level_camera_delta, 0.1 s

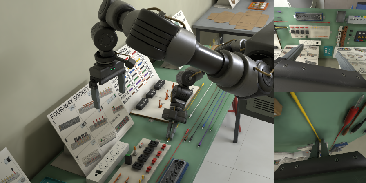R 104 982 1312, -30 71 -64, 90 0 -43, 8. L -116 569 983, 0 100 0, -62 0 -78, 110. Base. Camera 998, -2 49 87, 100 5 0

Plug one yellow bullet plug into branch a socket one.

R500499500500500500493 L500500500 B500500500
